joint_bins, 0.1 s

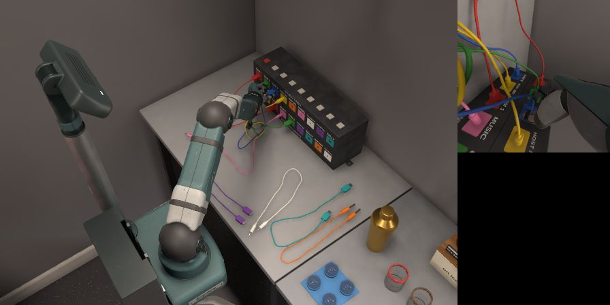R joints -39 56 82 -26 -69, 682 465 139, 87 -3 -49, 5 100 4, 5, tips 18 33 124, 21 62 126, 7 45 63. Torso joints 697. Base. Camera -115 -640 1497, 29 55 -78, 84 -54 -6

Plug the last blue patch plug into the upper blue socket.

127 127 130 127 128 0 129 129 128 128 128 128 128 128 128 128 128 128 128
